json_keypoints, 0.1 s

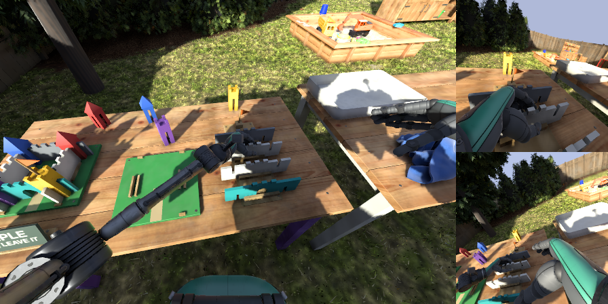R 416 -337 300, 14 81 -57, 98 -18 -1, 96, tips 15 -12 123, 21 106 124, 4 106 125, -13 107 122, -28 104 102. L 573 -92 64, 13 -76 -63, -99 -9 -11, 26, tips 15 -26 124, 21 -68 125, 4 -67 125, -12 -68 122, -28 -70 110. Base. Head 0 41. Camera 147 0 550, 64 0 -77, 0 -100 0
{"right": {"points": [399.6, -433.6, 368.8, 359.4, -326.6, 300.3, 473.6, -347.1, 299.6], "thumb": [15.0, -12.0, 123.1], "index": [21.1, 105.7, 124.2], "middle": [4.0, 106.3, 125.3], "ring": [-12.5, 106.7, 121.6], "little": [-28.1, 104.4, 102.2]}, "left": {"points": [556.8, -0.7, 140.3, 550.0, -94.0, 61.7, 595.5, -90.1, 66.6], "thumb": [15.2, -26.3, 124.4], "index": [21.0, -67.5, 125.5], "middle": [4.1, -67.0, 125.4], "ring": [-12.4, -67.8, 121.6], "little": [-27.5, -70.5, 109.6]}, "base": [0.0, 0.0, 0.000], "head": [-0.001, 0.723]}

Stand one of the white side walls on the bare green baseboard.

{"right": {"points": [399.5, -433.5, 368.8, 359.4, -326.4, 300.4, 473.5, -346.9, 299.6], "thumb": [14.9, -12.0, 123.1]}, "left": {"points": [556.8, -0.6, 140.0, 550.9, -93.8, 61.3, 594.9, -89.9, 66.0], "thumb": [15.7, -29.7, 124.5], "index": [21.0, -64.5, 125.5], "middle": [4.1, -63.5, 125.4], "ring": [-12.5, -67.7, 121.7], "little": [-27.3, -70.8, 109.6]}, "base": [0.0, 0.1, 0.000]}
